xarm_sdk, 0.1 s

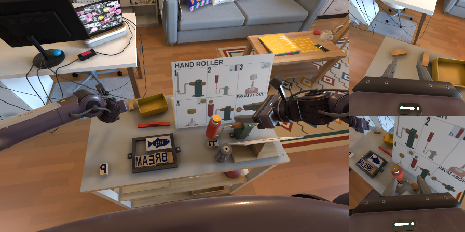R 422 -290 215, 51 44 -74, 64 -77 -1, 54. L 610 192 77, 63 16 -76, 25 -97 0, 54. Base. Head -8 56. Camera 125 -11 692, 55 -8 -83, -14 -99 0
right.set_servo_cartesian([421.6, -290.3, 215.2, -179.3, -42.2, 39.4])
right.set_gripper_position(419)
left.set_servo_cartesian([609.9, 192.5, 77.2, 179.9, -40.3, 14.7])
left.set_gripper_position(415)
base.move(0.0, 0.0, 0.0)
head.move(-8.0, 55.9)

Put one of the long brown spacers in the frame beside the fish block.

right.set_servo_cartesian([421.4, -290.2, 215.2, -179.3, -42.1, 39.5])
left.set_servo_cartesian([628.5, 211.3, 76.5, 180.0, -40.2, 23.2])
base.move(-0.1, -0.1, 0.0)
